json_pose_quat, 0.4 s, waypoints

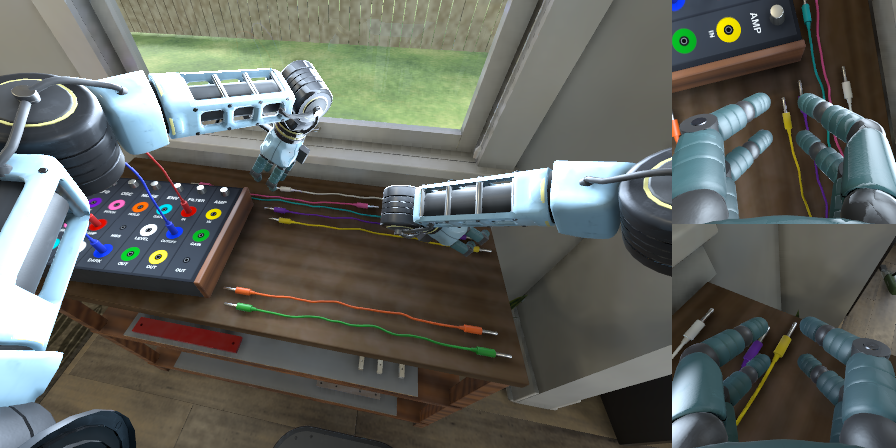R 558 -203 85, 37 -75 -54, -90 -44 0, 25, tips 19 -21 131, 19 21 131, -19 20 131, -19 -21 131. L 580 240 155, 9 45 -89, 98 -20 0, 21, tips 19 19 131, 19 -19 131, -19 -18 131, -19 19 131. Base. Camera 132 14 536, 66 12 -75, 18 -98 0
{"right": {"position": [0.558, -0.203, 0.085], "rotation": [0.252, 0.746, -0.464, 0.406], "gripper": 0.025, "thumb": [0.019, -0.021, 0.131], "index": [0.019, 0.021, 0.131], "middle": [-0.019, 0.020, 0.131], "ring": [-0.019, -0.021, 0.131]}, "left": {"position": [0.580, 0.240, 0.155], "rotation": [0.152, -0.752, -0.614, -0.184], "gripper": 0.021, "thumb": [0.019, 0.019, 0.131], "index": [0.019, -0.019, 0.131], "middle": [-0.019, -0.018, 0.131], "ring": [-0.019, 0.019, 0.131]}, "base": [0.000, 0.000, 0.000]}

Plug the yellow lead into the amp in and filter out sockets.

{"right": {"position": [0.563, -0.212, 0.074], "rotation": [0.270, 0.729, -0.460, 0.430]}, "left": {"index": [0.019, -0.018, 0.131]}}
